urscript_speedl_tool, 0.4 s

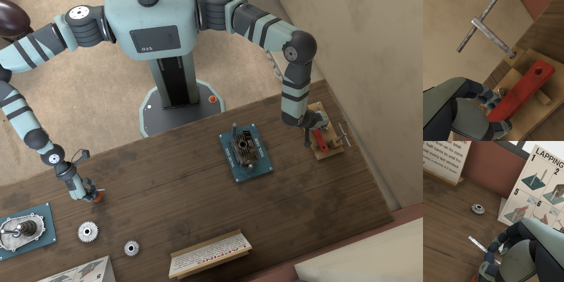R -429 1222 213, 37 93 5, 10 1 -99, 0, tips 15 31 90, 16 44 92, 6 36 57, -8 35 51. L 362 1289 463, 0 100 1, -93 0 -36, 21, tips 13 -21 104, 20 -55 105, 5 -55 105, -8 -34 51. Base. Camera 1335, -2 95 31, 100 2 0

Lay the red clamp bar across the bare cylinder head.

speedl(in_tool([0.000, 0.000, 0.000, 0.00, 0.00, 0.00]), a=5) # right
rq_move(255) # right
set_thumb([0.000, 0.000, 0.000]) # right
set_index([0.000, 0.000, 0.000]) # right
set_middle([0.000, 0.000, 0.000]) # right
set_ring([0.000, 0.000, 0.000]) # right
speedl(in_tool([-0.001, 0.000, -0.059, 0.00, 0.00, 0.00]), a=5) # left
rq_move(234) # left
set_thumb([0.000, 0.000, 0.000]) # left
set_index([0.000, 0.000, 0.000]) # left
set_middle([0.000, 0.000, 0.000]) # left
set_ring([0.000, -0.001, -0.006]) # left
set_base([0.000, 0.000, 0.000])
